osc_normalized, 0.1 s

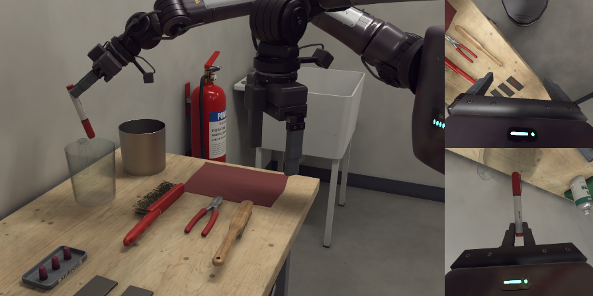R 752 -529 288, 76 -15 -63, 20 98 0, 15. L 512 -28 288, 0 0 -100, 0 100 0, 110. Camera 860 586 582, -36 -85 -38, -92 39 1

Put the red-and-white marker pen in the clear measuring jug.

[-0.001, 0.000, -0.034, 0.000, 0.000, 0.000, 1.00, 0.000, 0.000, 0.000, 0.000, 0.000, 0.000, -1.00]
